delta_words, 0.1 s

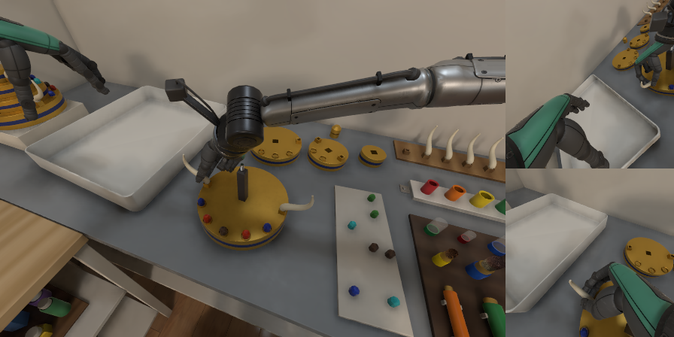R -106 336 308, -51 84 -17, 14 28 95, 6, tips 16 35 124, 24 56 125, 7 55 123, -10 43 56, -22 42 51. L -326 182 346, 0 100 0, -57 0 -82, 96, tips 15 12 123, 21 -106 124, 4 -106 125, -13 -107 122, -28 -104 102. Base. Head -3 31. Camera 405, 1 72 70, 100 -1 0

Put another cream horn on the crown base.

R right 1 down 8 near 1 ccw 1 close 6t498519493i498490496m499493497r500500500l500500500 L away 1 B500500500
